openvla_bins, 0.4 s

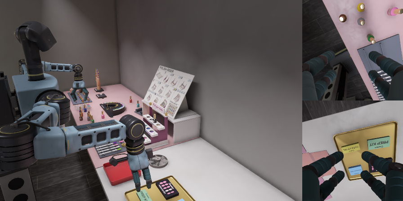R -32 287 743, 13 92 36, -25 -32 91, 28, tips 19 -22 131, 19 22 131, -19 22 131, -19 -22 131. L -515 -12 1544, 2 97 24, 100 -4 6, 54, tips 19 33 131, 19 -36 131, -19 -36 131, -19 36 131. Base. Camera 1458, -1 -94 -33

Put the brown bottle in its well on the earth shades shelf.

128 128 128 128 128 128 63 128 128 128 128 128 128 128 128 128 128 128 128 111 151 155 116 12 81 67 128 122 128 128 135 128 128 135 128 128 121 128 128 128 128
